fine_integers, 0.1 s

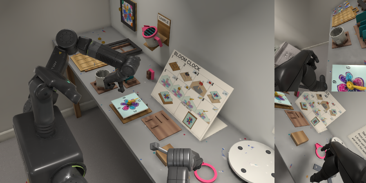R 436 -266 133, 0 0 -100, 91 42 0, 61, tips 15 -5 125, 15 99 125, 6 43 74, -10 41 65, -21 39 59. L 427 293 143, -2 3 -100, 51 -86 -3, 28, tips 16 -17 107, 16 -77 108, 6 -43 74, -10 -41 64, -21 -38 58. Base. Camera -8 -670 979, 40 67 -63, 86 -51 0
43596,-26632,13314,-16911,-26459,-17,6078,1500,-485,12456,1524,9859,12549,632,4326,7416,-961,4069,6545,-2101,3911,5925,42700,29315,14335,-30004,-8271,162,2771,1613,-1718,10660,1635,-7661,10789,647,-4318,7380,-1030,-4058,6378,-2122,-3813,5803,0,0,0

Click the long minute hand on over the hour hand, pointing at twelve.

43597,-26689,13262,-16910,-26454,-28,6105,1469,-562,12419,1515,9819,12491,633,4327,7426,-965,4066,6483,-2075,3912,5925,42518,29347,14397,-29971,-8242,217,2770,1606,-1709,10657,1637,-7682,10812,648,-4320,7391,-1030,-4058,6578,-2123,-3903,5849,2,13,-1
